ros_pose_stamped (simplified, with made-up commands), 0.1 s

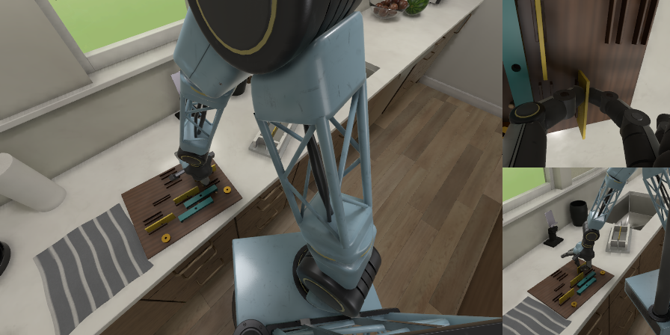R 473 359 968, 29 17 -94, 81 47 34, 0, tips 0 -13 175, 30 114 165, 0 7 177, -30 114 166. Camera 10 196 1676, 55 -6 -83, -11 -99 0
pose: {position: {x: 0.4729, y: 0.3586, z: 0.9679}, orientation: {x: 0.492, y: 0.854, z: 0.149, w: 0.084}}
gripper: {position: 0.0000}
thumb: {thumb_x: 0.0000, thumb_y: -0.0131, thumb_z: 0.1748}
index: {index_x: 0.0303, index_y: 0.1141, index_z: 0.1652}
middle: {middle_x: 0.0000, middle_y: 0.0075, middle_z: 0.1771}
ring: {ring_x: -0.0303, ring_y: 0.1140, ring_z: 0.1655}

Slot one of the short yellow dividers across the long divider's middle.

pose: {position: {x: 0.4735, y: 0.3587, z: 0.9683}, orientation: {x: 0.492, y: 0.854, z: 0.150, w: 0.084}}
thumb: {thumb_x: 0.0000, thumb_y: 0.0135, thumb_z: 0.1601}
index: {index_x: 0.0303, index_y: 0.1061, index_z: 0.1702}
middle: {middle_x: 0.0000, middle_y: -0.0313, middle_z: 0.1512}
ring: {ring_x: -0.0303, ring_y: 0.1060, ring_z: 0.1705}
